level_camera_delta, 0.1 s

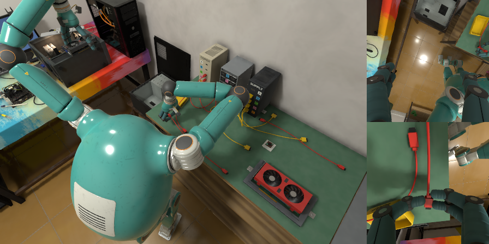R -109 874 722, -9 99 11, -79 0 -62, 9, tips 0 -13 128, 12 13 129, -12 14 130. L -484 501 852, 0 100 0, 91 0 -41, 126, tips 0 75 145, 12 -74 147, -12 -74 147. Base. Camera 1722, -3 79 62, 100 4 0

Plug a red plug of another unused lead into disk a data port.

R543479523500526500491t500507496i500495497m500492496 L500500500500500500500 B500500500
